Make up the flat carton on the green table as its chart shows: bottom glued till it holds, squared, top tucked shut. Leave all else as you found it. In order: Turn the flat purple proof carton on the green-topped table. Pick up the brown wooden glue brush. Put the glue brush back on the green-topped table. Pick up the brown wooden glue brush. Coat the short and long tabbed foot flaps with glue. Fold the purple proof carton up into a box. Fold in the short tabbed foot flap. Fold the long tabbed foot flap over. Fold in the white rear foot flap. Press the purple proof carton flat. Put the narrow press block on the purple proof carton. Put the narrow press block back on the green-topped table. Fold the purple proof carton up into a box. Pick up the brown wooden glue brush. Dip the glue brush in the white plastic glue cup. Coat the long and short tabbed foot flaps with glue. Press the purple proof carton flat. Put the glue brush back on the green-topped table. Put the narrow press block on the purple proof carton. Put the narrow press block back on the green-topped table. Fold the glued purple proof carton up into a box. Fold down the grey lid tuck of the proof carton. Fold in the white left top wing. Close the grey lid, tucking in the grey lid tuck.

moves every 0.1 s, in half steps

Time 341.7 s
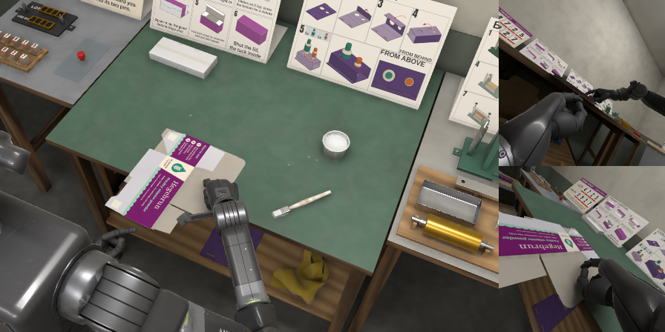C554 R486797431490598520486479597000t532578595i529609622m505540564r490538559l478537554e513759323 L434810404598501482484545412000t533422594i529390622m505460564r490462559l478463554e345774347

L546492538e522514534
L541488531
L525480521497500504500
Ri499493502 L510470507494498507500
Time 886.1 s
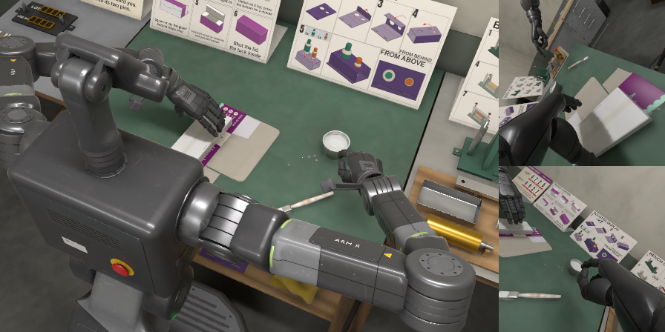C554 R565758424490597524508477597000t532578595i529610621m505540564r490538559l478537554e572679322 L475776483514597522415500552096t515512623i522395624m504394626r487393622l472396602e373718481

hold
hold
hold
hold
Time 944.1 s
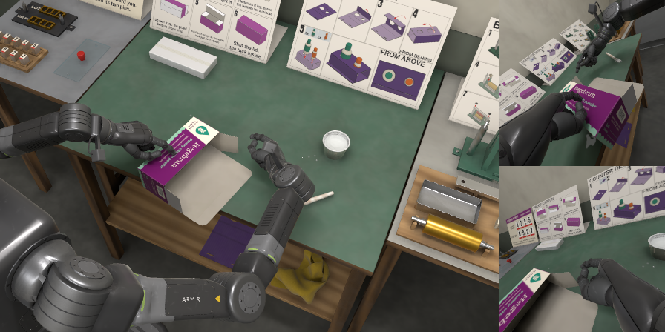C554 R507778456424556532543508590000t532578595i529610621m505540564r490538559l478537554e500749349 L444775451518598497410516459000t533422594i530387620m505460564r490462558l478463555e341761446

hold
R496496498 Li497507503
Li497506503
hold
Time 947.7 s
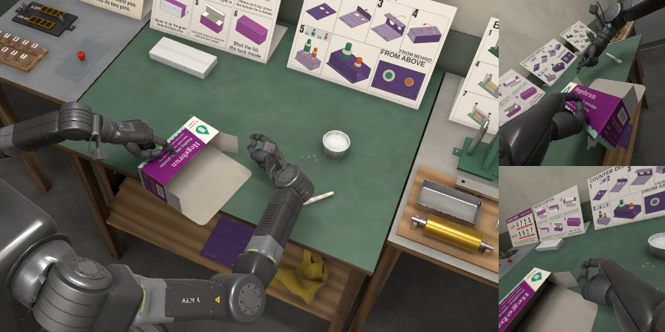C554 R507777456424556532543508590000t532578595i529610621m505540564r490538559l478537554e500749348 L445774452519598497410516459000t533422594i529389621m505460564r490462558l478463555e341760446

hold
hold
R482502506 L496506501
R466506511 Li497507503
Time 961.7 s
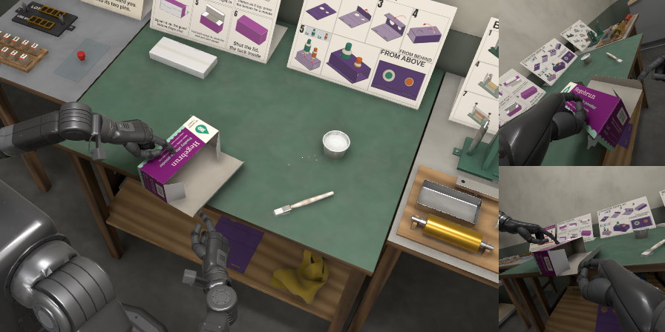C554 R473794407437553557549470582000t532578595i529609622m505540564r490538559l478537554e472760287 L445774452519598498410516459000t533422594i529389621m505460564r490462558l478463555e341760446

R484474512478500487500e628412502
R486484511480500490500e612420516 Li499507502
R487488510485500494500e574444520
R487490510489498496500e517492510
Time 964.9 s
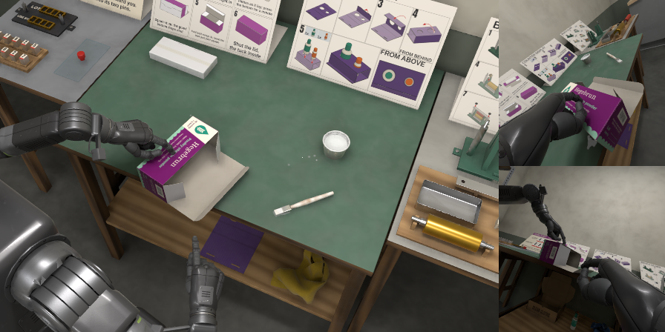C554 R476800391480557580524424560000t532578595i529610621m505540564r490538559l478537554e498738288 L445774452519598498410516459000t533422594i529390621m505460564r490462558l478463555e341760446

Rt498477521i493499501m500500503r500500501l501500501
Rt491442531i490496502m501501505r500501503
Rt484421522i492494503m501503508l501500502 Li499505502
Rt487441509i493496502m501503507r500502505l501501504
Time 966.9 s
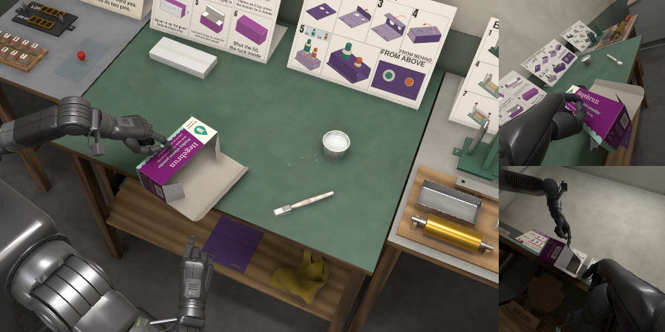C554 R473798397500554584510416554049t515503625i515589626m506543574r490540566l479539560e494744288 L445769452518598498410515460000t533422594i528394623m505460564r490462558l478463555e343759448

R477492529510512463500t500506499i500495499 L527482523512524496500i501497499
R478492531510514463500t500509500i500490500 L537498530515534494500i501497498
R478492531511514462500t500510500i500489500 L540502530517536492500
R478494531511512462500t500509500i500496500 L537502530517536492500
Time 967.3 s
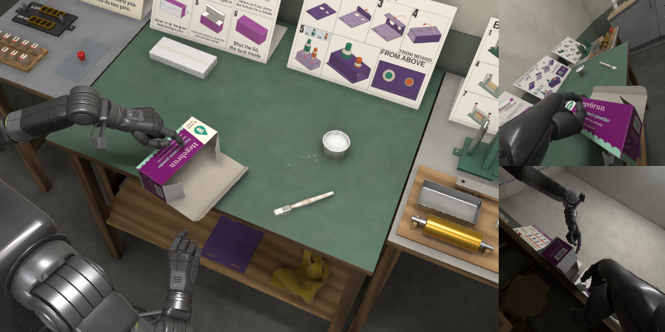C554 R469797403520546587493412548034t515512625i515579626m506543574r490541566l479539560e488751290 L452768457521598504404522481000t533422594i529391621m505460564r490462558l478463555e346755452

R477494530510512463500t500497500i500499500 L537502530517536492500i500499500
R478492531510512463500t500502499i500494499m500500499l500500499 L537502530516536491500
R478494531510512463500t500499500i500497500m499500500l501500500 L537502530516534491500
R478494531511512462500t500504500m500500501 L537502530516534491500
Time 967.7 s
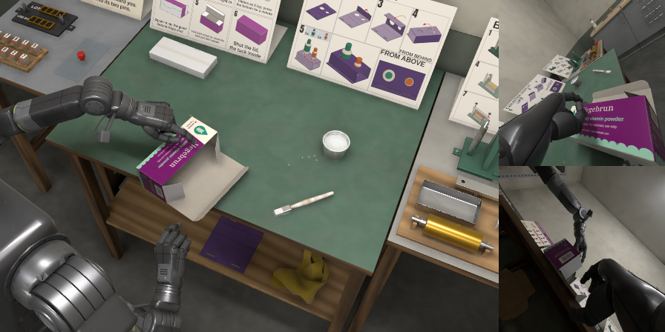C554 R466795408537533587475414543032t515513625i515576625m506543574r490541566l479539559e481759293 L459769462528596508404527506000t533422594i529390621m505460564r490462558l478463555e349751457

R478494531511512462500t500503500i500498500m500500501 L539502529518534491500
R478494531511512462500t501509499i501491499m500500498r500500498l500501498 L538502531518536491500
R481494532510512463500t500501500i500499500m500500499r500500501l499500500 L537502530517536492500
R480494530510512463500t499500500i500503500r500500501l500500501e475528536 L538500531517536492500
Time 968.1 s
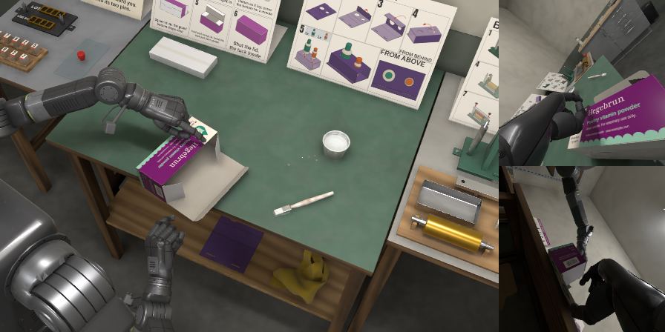C554 R463794414550516585457419540025t515518624i515573625m506543573r490540565l478539559e474766298 L467769468535593511410530532000t533422594i529390621m505460564r490462558l478463555e354747460

R481494529509512466500t499498500m500500501l500500501 L539502529517536492500
R487496520508508477500 L537502530518534491500
L537502530518534491500
L537504530517534492500
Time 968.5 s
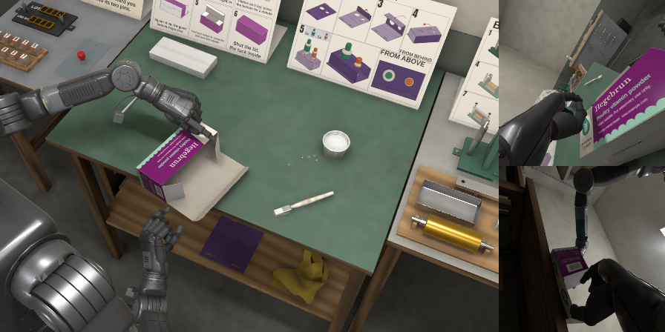C554 R461793417555505583448424539028t515517624i515576625m506543574r490541566l479539559e471769303 L475770474542590513421529554000t533422594i529390621m505460564r490462558l478463555e363744461

L535508527515532494500
L526522515511524494500
L516532508508514497500
L506532501
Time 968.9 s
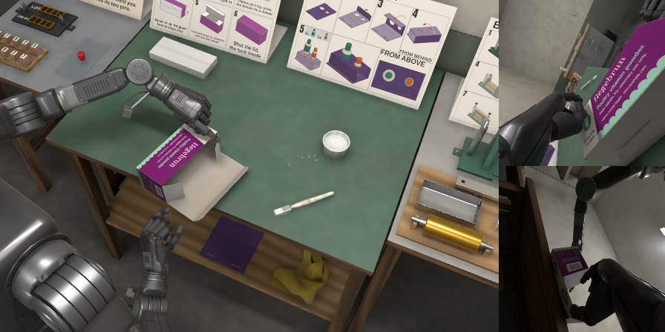C554 R461793417555505583448424539028t515517624i515576625m506543574r490541566l479539559e471769303 L480774477547588512431528567000t533422594i529390621m505460564r490462558l478463555e372742460

L501522502
L498514501
L498514501501498502500
L499510498508494511500t500502502
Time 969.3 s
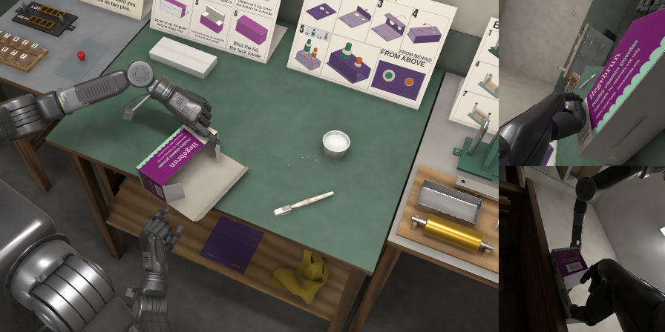C554 R461793417555505583448424539028t515517624i515576625m506543574r490541566l479539559e471769303 L480776477547587513431527567000t533419591i529390621m505460564r490462558l478463555e373743459

L498504497518488524500
L499498496525484531500t500504504
L499496496527484533500t500504505
L498494497525484531500t500504505
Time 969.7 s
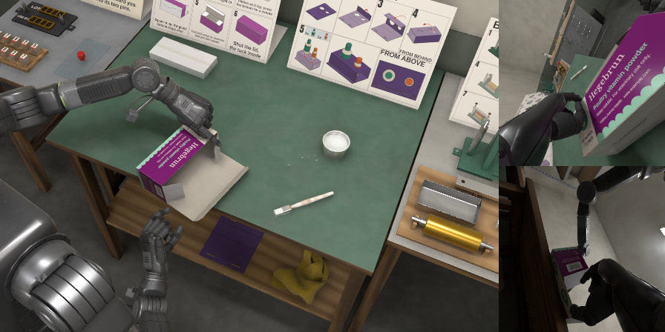C554 R461793417555505583448424539028t515517624i515576625m506543574r490541566l479539559e471769303 L479775477528591529422504562000t532421594i529390621m505460564r490462558l478463555e374738462

L498492497524484532500t501503504
L496492498524482532500
L497492500525482531500e538460504
L497492500525484531500
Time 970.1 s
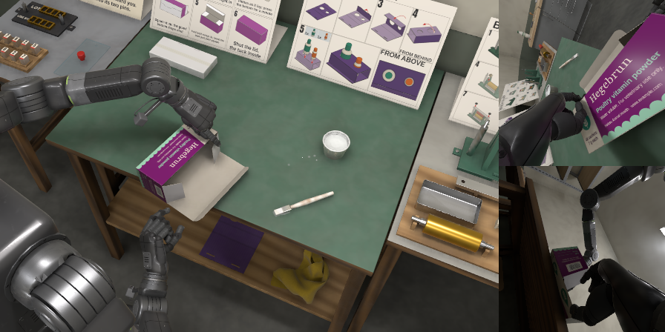C554 R461793417555505583448424539028t515517624i515576625m506543574r490541566l479539559e471769303 L478773477506589545417479552000t533422594i529390621m505460564r490462558l478463555e380732463

L497494500525484531500t501503504
L496496501517488522500
hold
hold
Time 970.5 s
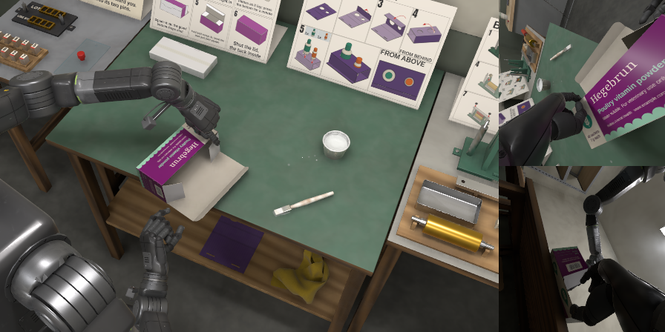C554 R461793417555505583448424539028t515517624i515576625m506543574r490541566l479539559e471769303 L477772477493585553418465545000t533422593i529390621m505460564r490462558l478463555e386727462

hold
R507498512499500498500 Lt500503505
R514498522498500497500
R520498530498500497500
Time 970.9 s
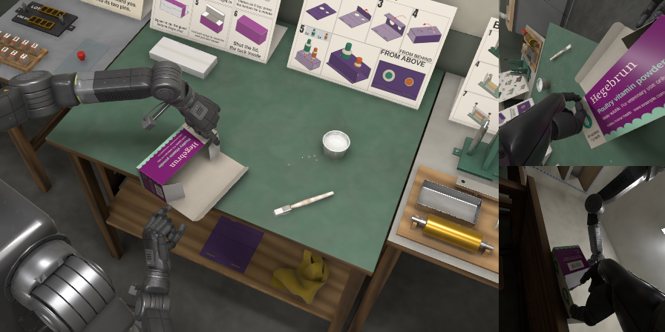C554 R463793420555505583447425540028t515517624i515576625m506543574r490541566l479539559e471769305 L477772477492585553418465545000t533422594i529390621m505460564r490462558l478463555e386727462

R520498530498500497500 Lt500504506
R520498530498500497500
R519498528496500495500
R513498525492498489500 Lt501504506
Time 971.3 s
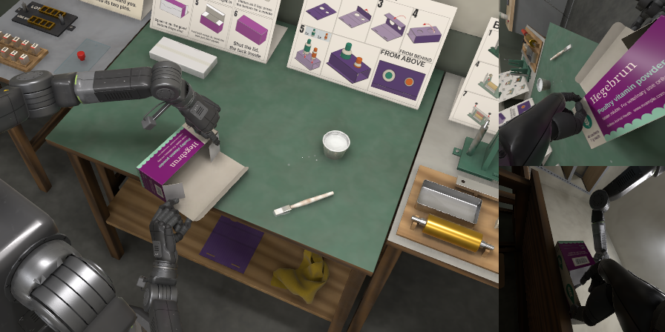C554 R467793425555505583446427541028t515517624i515576625m506543574r490541566l479539559e473770308 L477772477493585552418465545000t532422594i529390621m505460564r490462558l478463555e386727462

R508498517488498481500
R501498512483498473500
R496500505479498468500
R494500502477498465500
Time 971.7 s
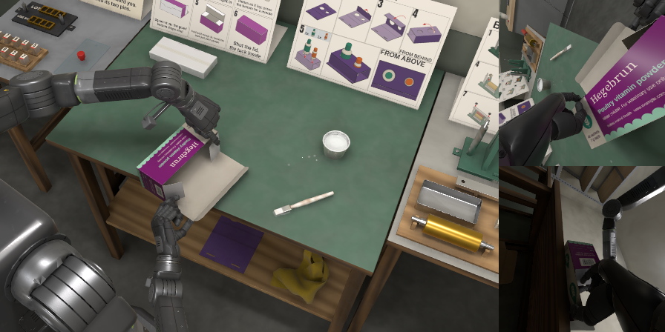C554 R467793427555505583433443548028t515517624i515576625m506543574r490541566l479539559e475768308 L477771477493585552418465545000t533422594i529390621m505460564r490462558l478463555e386727462

R494500502477498465500e512490483
R495498504477498465500
R495498504478498467500
R494492502481498472500 Lt501504506
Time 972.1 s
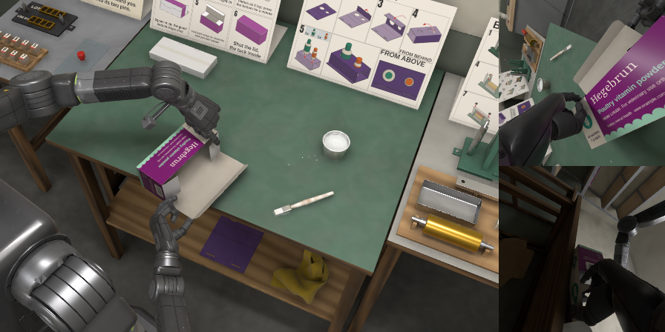C554 R466793427556505583423467554028t515517624i515576625m506543574r490541566l479539559e476767304 L477771477493585552418465545000t533422594i529390621m505460564r490462558l478463555e386727463

R494486502484498479500
R495480504
R497478502
R497476502504500505500
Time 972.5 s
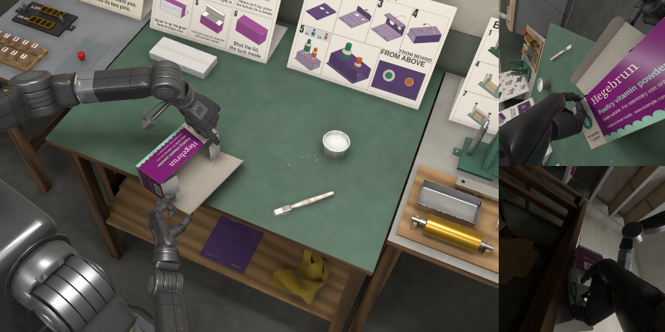C554 R466789428555506583420475555028t515517624i515576625m506543574r490541566l479539559e474767302 L477771477493585552418465545000t533422595i529390621m505460564r490462558l478463555e386727463

R498476501507500510500i499501500
R498476504510500513500
R498476504511502514500
R497476502513502518500i500501500
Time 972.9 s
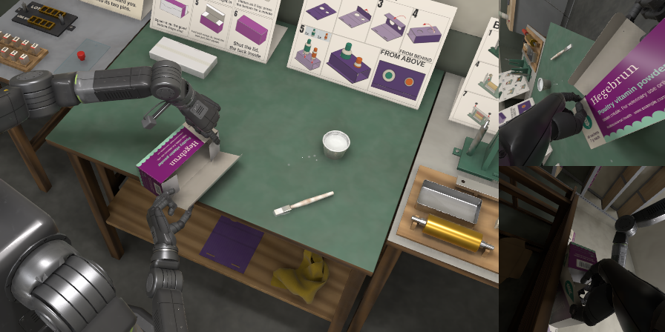C554 R465785428555505583423465553028t515517624i515576625m506543574r490541566l479539559e475767302 L477771478493585552417465545000t532422595i529390621m505460564r490462558l478463555e386727463

R498474501514502522500
R500476500517502527500 Lt502504504
R500480500520502530500
R500484500522502533500i500499500e506504515
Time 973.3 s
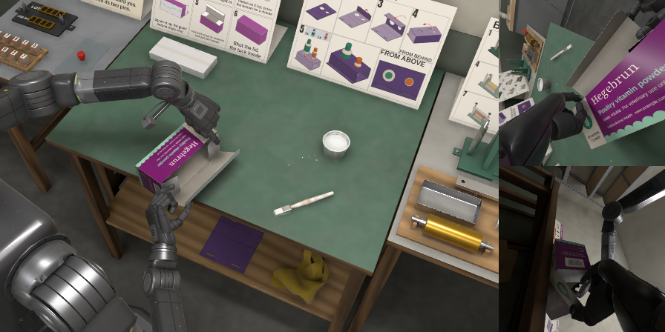C554 R466781428555505583432445549028t515517624i515577625m506543574r490541566l479539559e475767303 L477771477493585552418465545000t533423595i529390621m505460564r490462558l478463555e386727463

R503482500523502535500 Lt501503504
R503484500523502535500
R503484500523502535500
R503484500523502535500 Lt501502504
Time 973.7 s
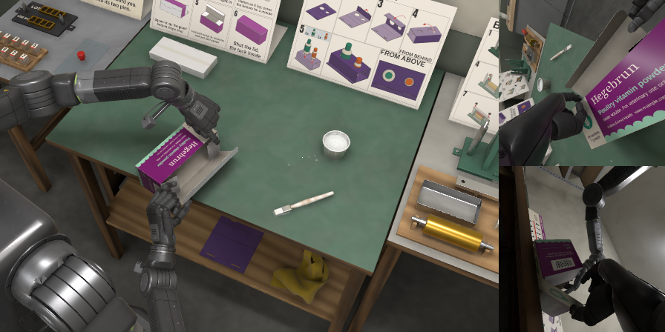C554 R466778428555505583448424539028t515517624i515576625m506543574r490541566l479539559e474768306 L477771477493585552418465545000t533423595i529390621m505460564r490462558l478463555e386727463

R504484499522502533500
R502490499516502521500
hold
hold
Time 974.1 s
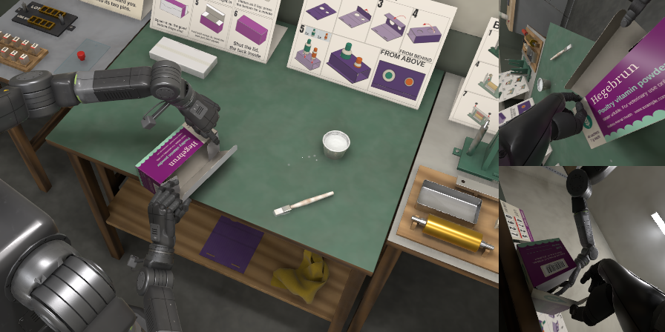C554 R467777427555505583458415533028t515517624i515576625m506543574r490541566l479539559e472770307 L477771478493585552418465545000t533422594i529390621m505460564r490462558l478463555e386727463

Lt500502505
hold
hold
L498496501
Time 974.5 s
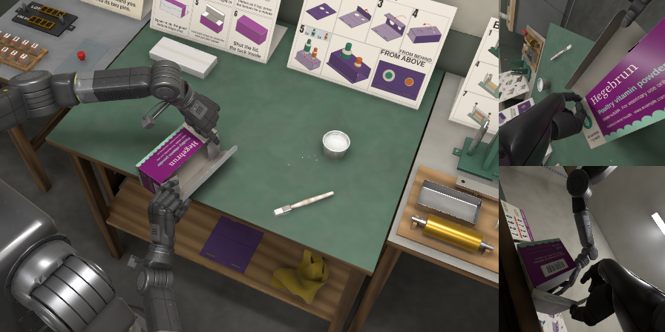C554 R467777427555505583458415533028t515517624i515576625m506543574r490541566l479539559e472770307 L477771478493585552418465545000t532422595i529390621m505460564r490462558l478463555e386727463

L500484500
L500474500t501503503
L502466499t500501500
L500462497t500498497
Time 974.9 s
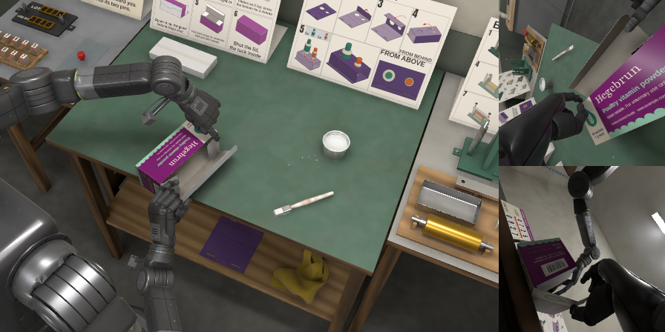C554 R467777428555505583458415533028t515517624i515576625m506543574r490541566l479539559e472770307 L477767478492585553418464544000t533424598i529390621m505460564r490462558l478463555e386725463

L499464496t500498496
L478476487489494496500
L452492476477488492500
L431504471466482488500
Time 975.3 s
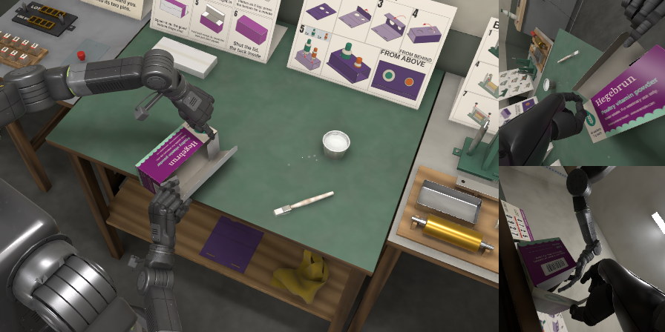C554 R467777427555505583458415533028t515517624i515576625m506543574r490541566l479539559e472770307 L472763474492589545415471543000t533422594i529390621m505460564r490462558l478463555e383725465

L428508466463482487500
L427508465463482487500
L430508462464482489500
L430506462464482489500e414530502
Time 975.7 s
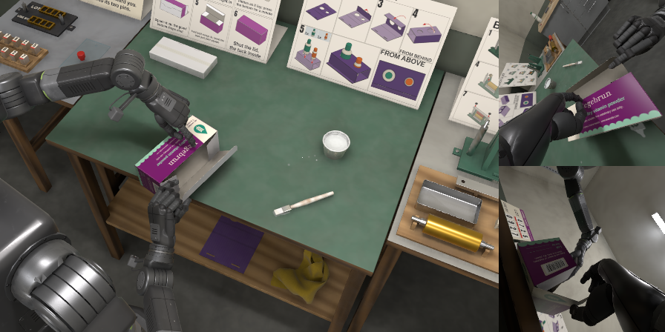C554 R467777428555505583458415533028t515517624i515576625m506543574r490541566l479539559e472770307 L459765467496597522408488538000t533422594i529390621m505460564r490462558l478463555e367733467

L431508461463482487500
L431508461463482487500
L433510460464482489500
L444512465468486491500
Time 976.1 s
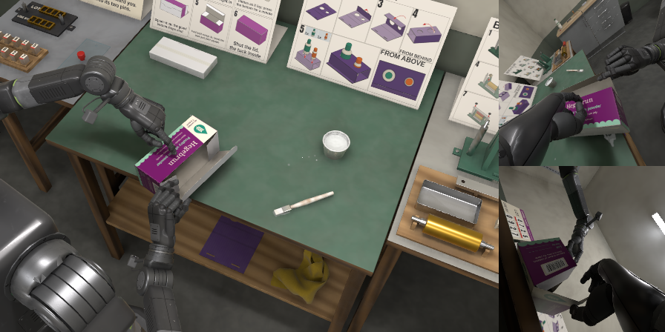C554 R467777428555505583458416533028t515517624i515576625m506543574r490541566l479539559e472770307 L446767458503600499404503527000t533422594i529390621m505460564r490462558l478463555e350739465

L457518472475490493500
R500498500 L475524483485494496500
L490526493
L497522500
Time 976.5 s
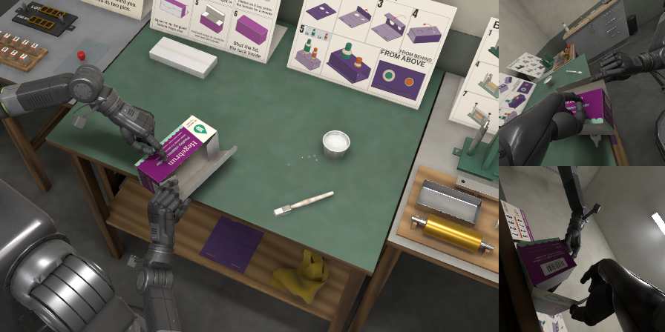C554 R466777428555505583458416533028t515517624i515576625m506543574r490541566l479539559e472770308 L442771455506599490403508523000t533422594i529390621m505460564r490462558l478463555e341742463

L495518504
L491514504
L489512506
hold
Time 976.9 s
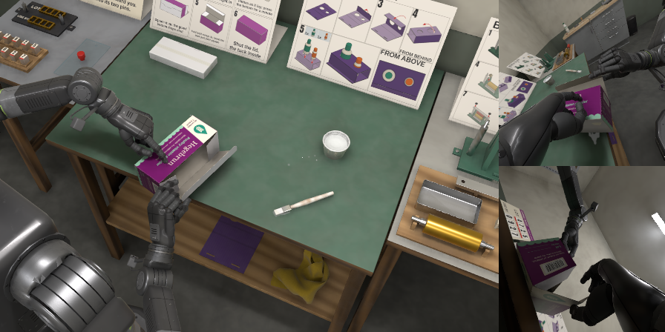C554 R466776427555505583458415533028t515517624i515576625m506543574r490541566l479539559e472770308 L440773456507599490403509523000t533422594i530386619m505460564r490462558l478463555e339743462

Li499505502
L498506501
Li498507503
hold
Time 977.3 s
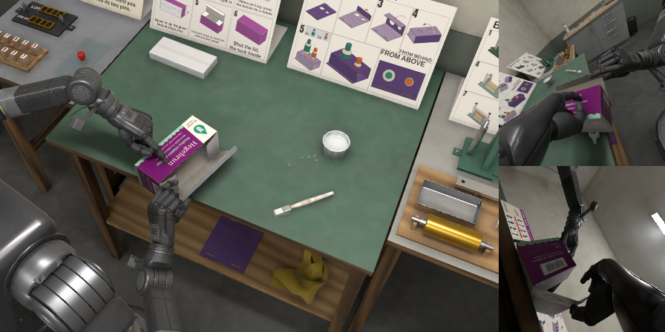C554 R466777427555505583458415533028t515517624i515576625m506543574r490541566l479539559e472770308 L440773456507599489403510523000t533422594i530385619m505460564r490462558l478463555e339743462

R500498500501500502500 Li498508503
R500496500506502511500 Li498509503
R498494501514504522500 Li498510504
R497492502520504530500
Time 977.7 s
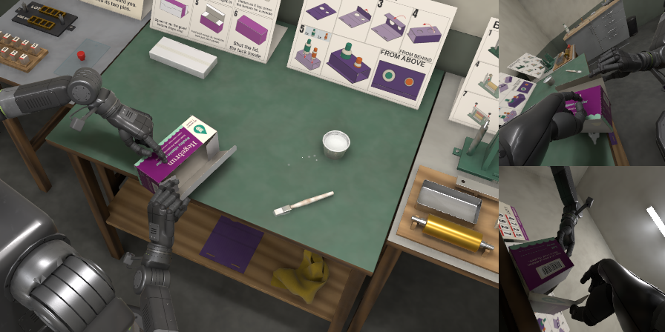C554 R466776427556505583466410528028t515517624i515576625m506543574r490541566l479539559e470771308 L440773455507599489403510523000t533422594i529387620m505460564r490462558l478463555e339743462

R497492502524504532500 Li498510504
R497492502522506533500 Li498511504
R497492502522506533500e471516521 Li498512504
R497496502521506532500
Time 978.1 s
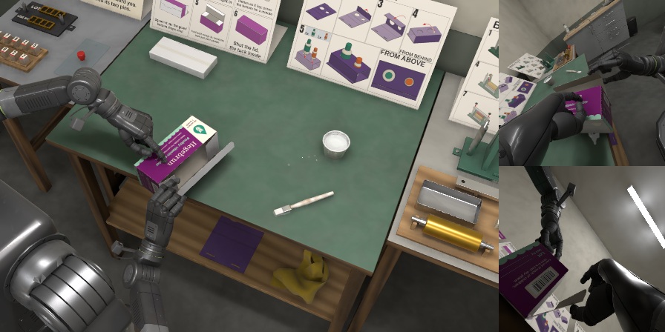C554 R466775428557505582487402515028t515517624i515576625m506543574r490541566l479539559e464774312 L440773455508599489403510523000t533422594i530388621m505460564r490462558l478463555e339743462

R496502505523504530500 Li497512504
R493510508522502533500 Li497512504
R492514509522502533500
R492516509516502525500 Li497512504
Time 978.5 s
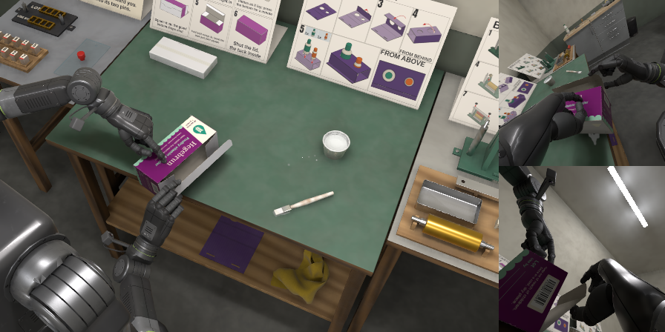C554 R464776429558505582509400500028t514517624i515577625m506543574r490541566l479539559e458776317 L441773455508599489403510523000t533422594i529389621m505460564r490462558l478463555e339743462

R490514510510502513500
R490512510501500502500t502500500 Li497512503
R490510510496500495500
R490510510493500490500t505500500
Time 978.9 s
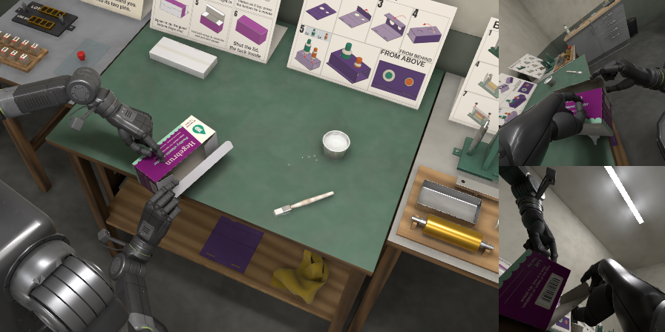C554 R463779430558505581509400499029t512517624i515578625m506543574r490541566l479539559e455777320 L440773455508599489403511523000t533422594i528392622m505460564r490462558l478463555e339743462

R491510512492500489500t504503500
R493508510490498487500t502507500i501493500m500500499r500500498l500500499
R493508508490498487500t500511499i501490499m500500497r500500497l501500497
R495504504493500490500t501506499i501494499 Li498509503
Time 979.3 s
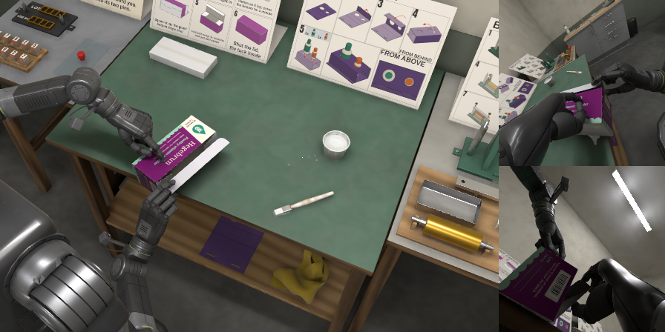C554 R461780432558505582501400505018t515524624i516571625m506543572r490541564l479539558e456777321 L440773455508599489403511523000t533422594i528392622m505460564r490462558l478463555e339743462

Rt501504500i500497500m500500497r500500497l501501497
R501500502m500500497r500500497 Li498508503
Rt501501500i500499500l500501498 Li498507502
R501500502r500501499
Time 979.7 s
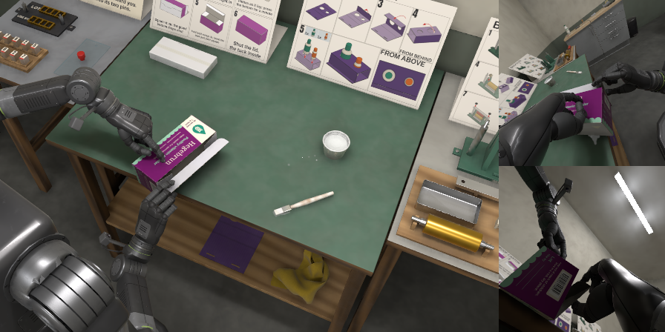C554 R460780432558505581500400506018t515525624i516571625m506543569r490541561l479540555e455777321 L440773455508599489403511523000t533422594i528392622m505460564r490462558l478463555e339743462

Rm500500501l500500501
Rr500500501l500499502 Li499507502
Rm500500502r500500502 Li499506502
Rm500500502
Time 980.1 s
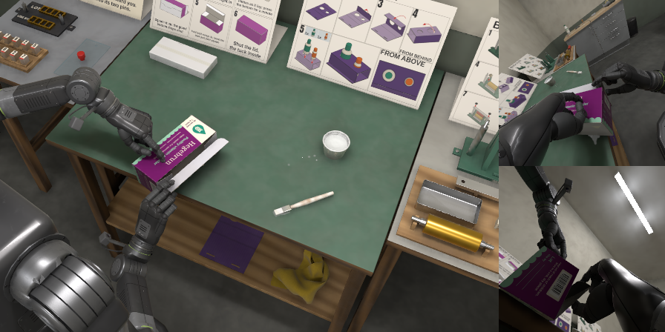C554 R460780432558505581500400506018t515525624i516571625m506543570r490541562l479540556e455777321 L440773456508599489403511523000t533422594i529391622m505460564r490462558l478463555e339743462

Rt500500501i499499500r500500502l500500501
Rm500500502
Rl500500501 Li499506502
Ri500499500 Li499505502
